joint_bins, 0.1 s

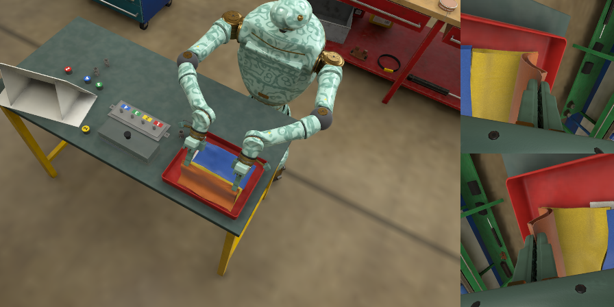R joints 101 16 -91 64 82 -77 -12, 741 -102 948, 61 0 -80, -80 1 -61, 3. L joints 105 17 -98 64 86 -72 -15, 745 119 947, 60 0 -80, 80 -1 60, 3. Torso joints 246. Base. Camera 1382 288 2271, -49 -17 -85, -45 89 9

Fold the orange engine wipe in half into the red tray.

127 130 127 134 125 128 133 9 127 131 127 136 125 128 134 9 128 128 128 128
